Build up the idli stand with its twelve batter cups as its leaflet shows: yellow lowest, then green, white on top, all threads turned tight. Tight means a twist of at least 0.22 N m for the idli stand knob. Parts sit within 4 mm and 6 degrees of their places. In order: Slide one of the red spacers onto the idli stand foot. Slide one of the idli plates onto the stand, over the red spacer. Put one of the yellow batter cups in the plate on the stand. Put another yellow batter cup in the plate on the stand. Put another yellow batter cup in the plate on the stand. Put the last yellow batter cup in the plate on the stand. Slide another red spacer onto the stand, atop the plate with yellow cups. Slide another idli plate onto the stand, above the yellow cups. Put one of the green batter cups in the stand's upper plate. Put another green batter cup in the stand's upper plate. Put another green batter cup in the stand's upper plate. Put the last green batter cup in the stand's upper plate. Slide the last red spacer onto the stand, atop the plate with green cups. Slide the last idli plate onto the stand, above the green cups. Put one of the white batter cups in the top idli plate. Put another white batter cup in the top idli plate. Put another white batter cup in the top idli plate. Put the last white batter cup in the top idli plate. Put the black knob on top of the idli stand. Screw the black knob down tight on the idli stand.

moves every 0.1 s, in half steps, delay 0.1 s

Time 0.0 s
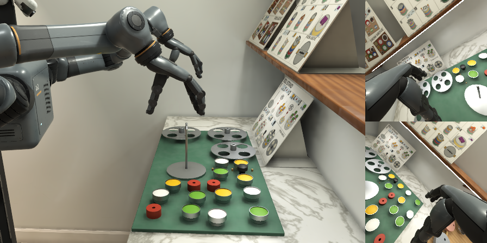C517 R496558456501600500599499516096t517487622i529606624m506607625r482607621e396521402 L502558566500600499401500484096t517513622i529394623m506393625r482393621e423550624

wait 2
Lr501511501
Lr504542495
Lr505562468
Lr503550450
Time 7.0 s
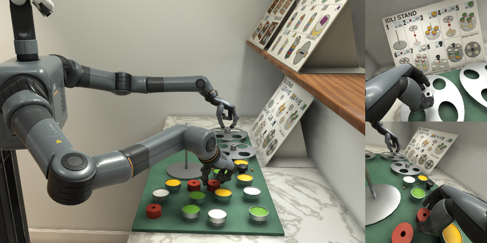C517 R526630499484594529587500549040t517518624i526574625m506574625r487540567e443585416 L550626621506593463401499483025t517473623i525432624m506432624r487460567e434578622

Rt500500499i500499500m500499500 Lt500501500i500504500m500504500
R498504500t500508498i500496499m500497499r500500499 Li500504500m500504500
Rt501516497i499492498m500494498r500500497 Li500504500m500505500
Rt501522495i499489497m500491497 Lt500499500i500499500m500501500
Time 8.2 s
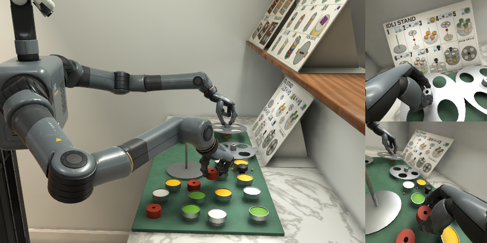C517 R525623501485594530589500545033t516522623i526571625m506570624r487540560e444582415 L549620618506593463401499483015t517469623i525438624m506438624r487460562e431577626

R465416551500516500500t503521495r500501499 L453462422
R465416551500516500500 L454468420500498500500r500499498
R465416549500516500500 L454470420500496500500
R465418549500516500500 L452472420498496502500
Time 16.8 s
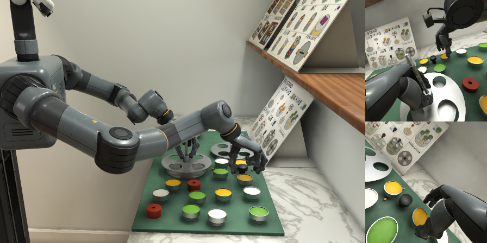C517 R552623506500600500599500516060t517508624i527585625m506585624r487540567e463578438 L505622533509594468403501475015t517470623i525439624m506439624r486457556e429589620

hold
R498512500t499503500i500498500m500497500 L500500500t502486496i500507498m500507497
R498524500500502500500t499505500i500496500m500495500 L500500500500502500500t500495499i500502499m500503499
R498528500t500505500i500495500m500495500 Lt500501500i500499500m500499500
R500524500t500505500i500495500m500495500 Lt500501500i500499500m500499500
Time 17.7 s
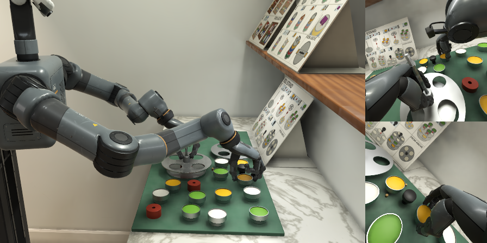C517 R552630506500600500599500515047t517515624i526577625m506578625r487540567e462581439 L505622533509594468403501475020t517473624i525436624m506436625r486457556e429589620

Rt501513498i500495499m500493498r500500497 L531466532508522501500t500515500i501485501m500485500r500501505
R500498500t502521496i499491498m500490497 L545484534510530503500t500514500i501485500m500485500r500501505
R500486500t502521496i499490498m500490497r500500497e503488495 L555494535510532503500t500508500r500501505
R498468502500498500500t502521496i499488498m500489498r500500497 L557498532510532501500r500501504e517460504
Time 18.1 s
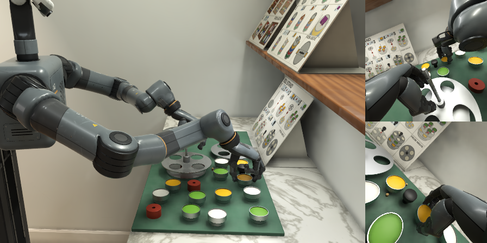C517 R552630506500600500599500515044t517516623i526576625m506577624r487540564e462581439 L511616540503596472400501491051t517488624i526421625m506420625r487458562e430582624

R483448508500496500500r500500497 L558498524512532498500i500498500r500501503e521468493
R462438515500492500500r500500497 L561500516512532498500e528472482
R439450525500490500500i499489498r500500497 L563502505512532498500
R422470533500490500500 L564502495512532496500
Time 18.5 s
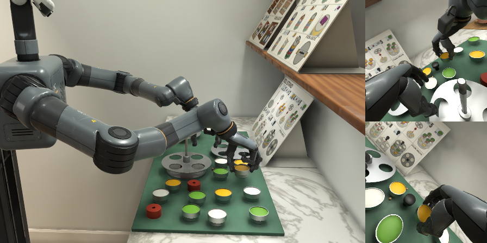C517 R548621508500600500598500518043t517516623i526576625m506576625r487540561e462577436 L523616545497598481401500516059t516491624i527416625m506416625r487460566e435575622

R414482536500490500500r500501498 L563504487510532497500
R412484537500488502500 L562504481509532495500
R411486539500488502500 L559504478511532492500
R414490536500490502500r500501499e495500493 L559504474511532492500
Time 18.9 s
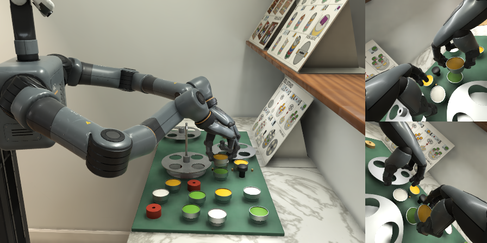C517 R530615516501600500596499526043t517516623i526576625m506576625r487541558e460577431 L537617543496599490408500540059t516491624i527416625m506416625r487460566e444571612

R433508528498492502500 L559508474509532495500
R454522519498494502500 L555512476509530493500
R475524512 L540524482507522493500
R493516505 L523532489505512495500
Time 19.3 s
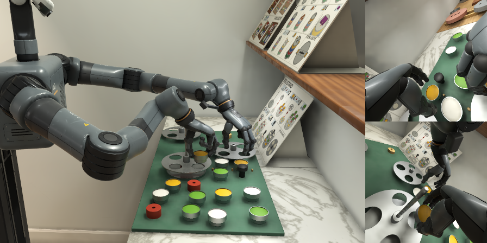C517 R515617522500600499595500532043t517516623i526576625m506576625r487542557e458579430 L550619538498600497420500560059t516491624i527416625m506416625r487460566e452568594

L510522497
L502508500
L498500500500500500500
hold
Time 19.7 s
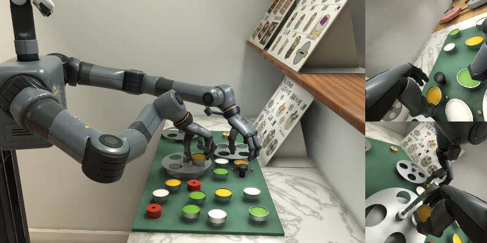C517 R515619522500600499595501533043t517516623i526576625m506576625r487542557e458580430 L553624537500600500424500565059t516491624i527416625m506416625r487460566e453569588

R500500500 L500500500
hold
R498504500
R498508500498500500500
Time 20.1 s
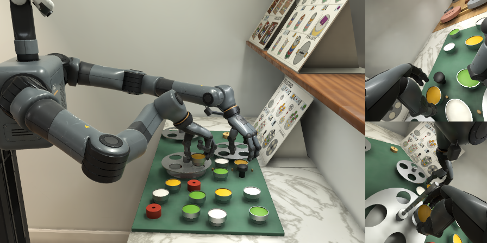C517 R515619523500600499595501533043t517516623i526576625m506576625r487542557e458580430 L553624537500600500424500565059t516491624i527416625m506416625r487460566e453569588

R498512500
R500514500
R500518500
R500518500
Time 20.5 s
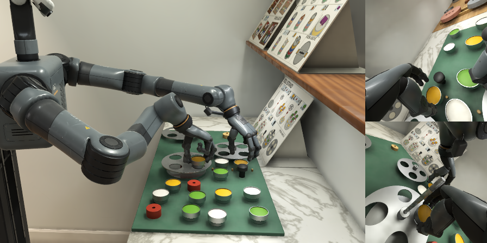C517 R514622523499600499595501533043t517516623i526576625m506576625r487542557e458581431 L553624537500600500424500565059t516491624i527416625m506416625r487460566e453569588

R500512500
R500506500
hold
hold
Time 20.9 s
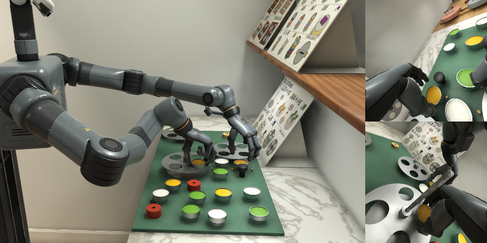C517 R514624522499600499595501533043t517516623i526576625m506576625r487542557e457582431 L553624537500600500424500565059t516491624i527416625m506416625r487460566e453569588

hold
R500500502t501511499i500495500m500494499 L498512498t500496500i500505500m500505500
R502500502t500501500i500499500m500499500 L495524497500502500500
R502500502t500499500i500501500m500501500 L496528499t500496500i500505500m500505500
R500500502500502500500t500499500i500502500m500502500 L498524500t500496500i500505500m500505500
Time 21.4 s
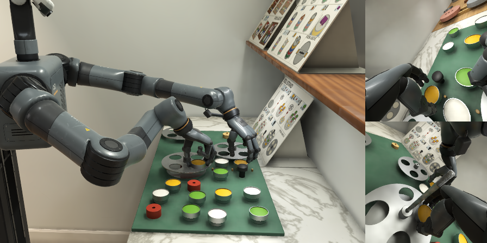C517 R515625523499600499595501533045t517515624i526576625m506577625r487542557e457582431 L552626537500600500424500565053t517489624i527419625m506419625r487460566e453570587

Rt500499500i500502500m500502500 L500520500t500496500i500505500m500505500
Rt500498500i500503500m500503500 L500514500t500496500i500502500m500501500
Rt500494500i501507500m500507500r500499503 Li500502500m500501500
Rt500495500m500506500r500498506 L500504500t501488498i500505499m500505498r500500498
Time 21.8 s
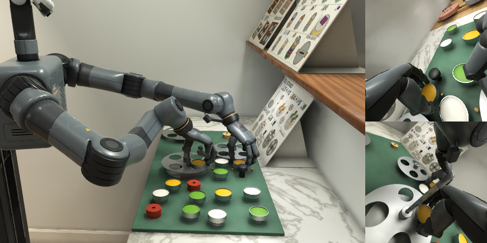C517 R515625523500600499595501532049t516513624i526579625m506579625r487542557e457582431 L552631537500600500424500565047t516486624i526423625m506423625r487460566e453572586

Rr500498506 Lt502481496i499509498m500509497r500500497
Ri500501500m500501500r500499505 Lt502479496i499511498m500510497r500500497
Rr500500504 Lt502478496i499512498m500511498r500500497
R500494498 L500496500t502479496r500500497
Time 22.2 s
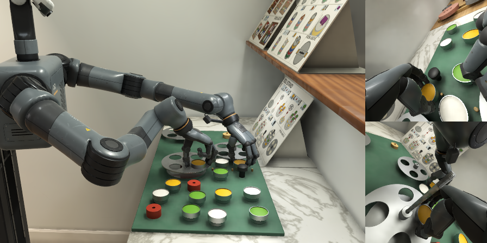C517 R515625523500600499595501532060t516509624i527585625m506585625r487540564e458582431 L552631537500600500424500565044t517484623i526424624m506424624r487460564e453572586

R502464498500502500500t501500500 L500480500500498500500r500500497
R503436494500506500500 L496462501500496500500r500500497
R512438472500512500500 L472448504500490500500e491480562
R522456444500516500500e492470469 L445442510500482500500r500499498
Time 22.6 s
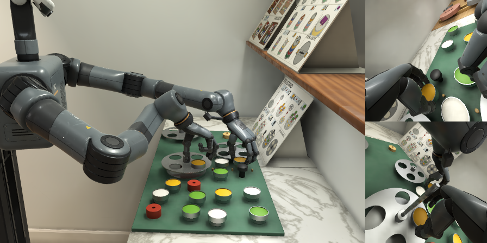C517 R515617522499600499595501530060t517508624i527585625m506585625r487540566e458580431 L552627537500600500423500564043t517484623i526425624m506425625r487460560e453571588

R532480423500518500500e480474456 L419454513500478500500
R536502412500518498500e471482454 L399470514500476502500
R540518408500520500500 L391482515498476502500r500499499
R539524406500520500500 L391486515498476502500
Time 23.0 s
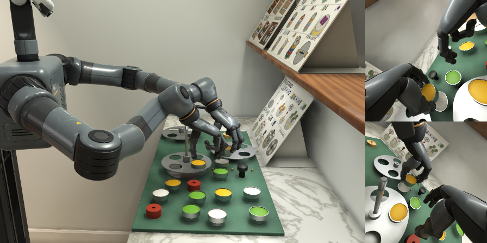C517 R521612507500600499599500517060t517508624i527585625m506585625r487540566e455575423 L536616539501600500414501552043t517484623i526425624m506425625r487459558e446568610

R538526408500520500500 L405498513500478502500
R536528412500518498500 L423512511500482502500
R525534436500514498500 L452520507500488502500
R513540464500508500500 L482520503
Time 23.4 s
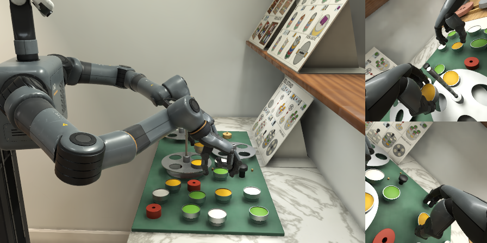C517 R530618487500600499600500503060t517508624i527585625m506585625r487540566e448574415 L516616542501600499407501537043t517484623i526425624m506425625r487458557e436570623

R506528487500504500500 L496514501
R504512497 L500506500
hold
hold
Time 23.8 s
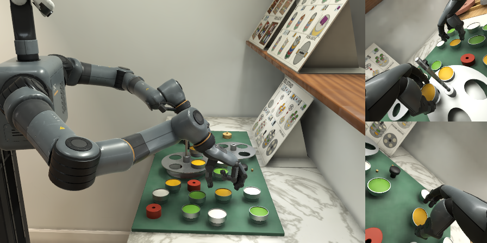C517 R532624482500600500600500498060t517508624i527585625m506585625r487540566e446575414 L514619543501600500406501535043t517484623i526425624m506425625r487458557e434572624

hold
hold
L502502500
R498500500 L502508500
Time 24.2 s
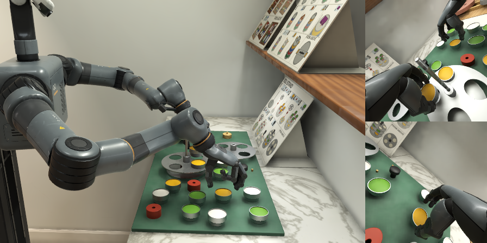C517 R532623482500600500600500499060t517508624i527585625m506585625r487540566e446575414 L514618543500600500406501535043t517484623i526425624m506425625r487458557e434572624

L502512500
L500514500
L500516500
L500516500
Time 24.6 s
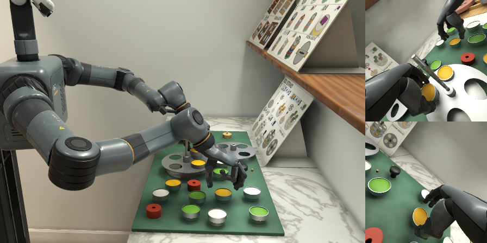C517 R531623482500600500600500499060t517508624i527585625m506585625r487540566e446575414 L514621542500600500406500535043t517484623i526425624m506425625r487458557e435573623

L500512500
L500508500
hold
hold
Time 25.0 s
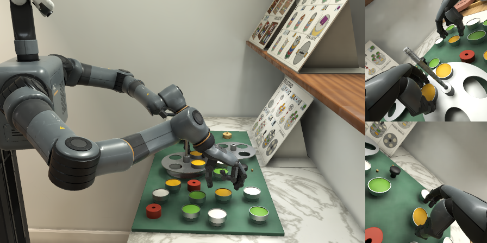C517 R531623482500600499600500499060t517508624i527585625m506585625r487540566e446575414 L514624542500600500406500535043t517484623i526425624m506425625r487458557e434575623

hold
R500510500t500505500i500495500m500495500 Lt501489499i500505500m500506499
R500522502 Lt500501500i500501500m500501500
R498526502t500505500i500495500m500495500 L500500500500498500500i500499500m500499500
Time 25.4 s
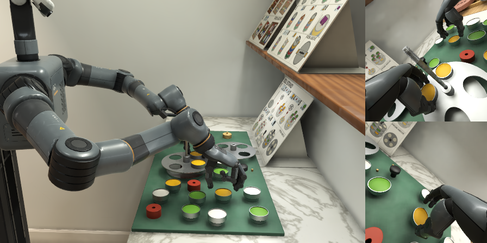C517 R531625482500600499600500499055t517511624i527582625m506582625r487540566e446576414 L514624542500600500406500535044t517485623i526424625m506424625r487458557e434575623

R498524500t500504500i500495500m500495500 Lt500501500i500498500m500498500
R500518498t500504500i500495500m500495500 Lt500501500i500498500m500497500
R500514500t500504500i500495500m500499500 L500494500t500502500i500497500m500497500
Rt500503500i500498500m500498500e500496498 L505466503500494500500t500505500i501494500m500493500r500501504
